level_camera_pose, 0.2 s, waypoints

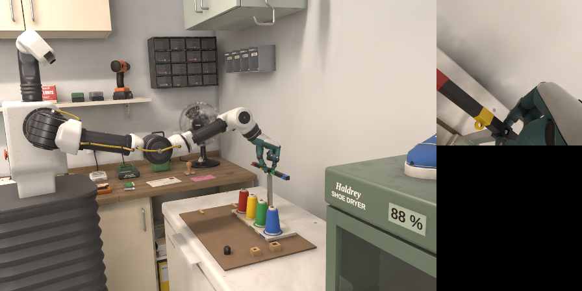R 173 340 1296, 6 99 -13, 92 -1 38, 5, tips 16 33 124, 16 61 125, 6 46 63, -10 43 56, -22 42 51. Base. Camera 545, -1 19 98, 100 4 0
R543585574506599487592499538005t500500500i500500500m500500500r500500500l500500500 B500500500

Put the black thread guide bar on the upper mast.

R543586574508599488592498538000t502517494i502484494m500499501r500499500
